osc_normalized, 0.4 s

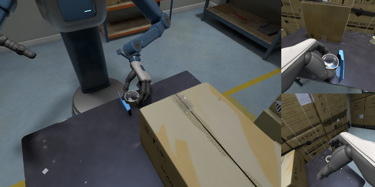R 655 -289 1208, 63 51 -59, 65 -75 4, 136, tips 21 -15 175, 30 148 177, 6 149 178, -18 150 173, -40 147 146. L 570 121 797, 32 -55 -77, -88 -47 -3, 74, tips 24 -19 176, 34 -114 178, 9 -114 178, -15 -61 79, -32 -60 72. Camera 1172 -101 1521, -61 28 -74, 43 90 -1

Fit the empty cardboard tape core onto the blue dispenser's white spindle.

[0.000, -0.002, 0.000, 0.000, 0.000, 0.000, -1.00, 0.000, 0.000, 0.000, 0.000, 0.000, 0.000, 0.000, 0.000, 0.000, 0.000, 0.000, 0.000, 0.000, 0.000, 0.000, -0.002, -0.002, -0.018, 0.000, 0.000, 0.000, -0.14, -0.015, 0.214, 0.038, 0.011, -0.114, 0.013, 0.003, -0.112, 0.021, 0.000, 0.000, 0.000, 0.000, 0.000, 0.000]
